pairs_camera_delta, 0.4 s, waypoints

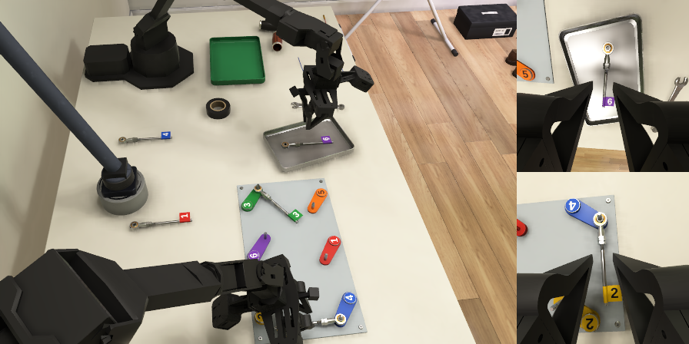R 83 252 796, 49 52 70, 10 76 -64, 24. L 116 -114 1053, -12 68 72, -13 -73 67, 24. Camera 801, 1 -66 -75

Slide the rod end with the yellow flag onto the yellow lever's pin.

R: position x=-1 y=+13 z=+15 rotation rx=-0.6 ry=-0.6 rz=-0.5 grip=-1 | L: position x=+0 y=+0 z=+0 grip=-1
